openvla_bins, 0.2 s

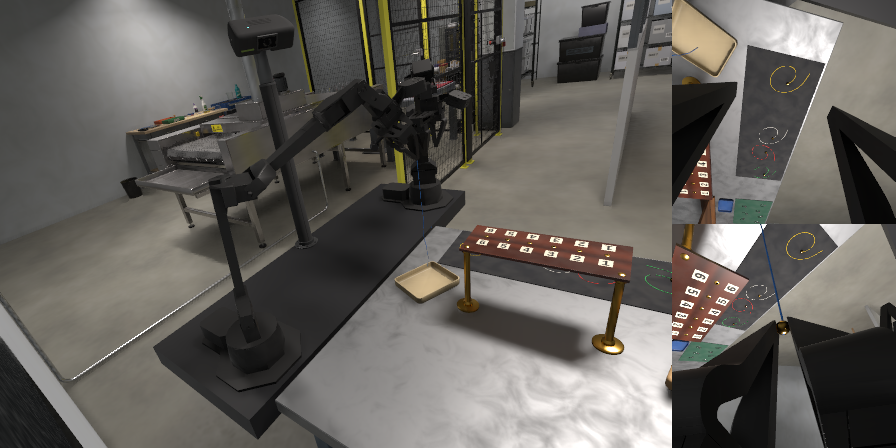R 183 -160 827, 67 55 49, -30 -41 86, 8. L 263 -212 986, 24 87 44, 61 -48 62, 66. Camera 616, -18 -88 -43

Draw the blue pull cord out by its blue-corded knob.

128 128 128 128 128 128 0 128 128 128 128 128 128 255
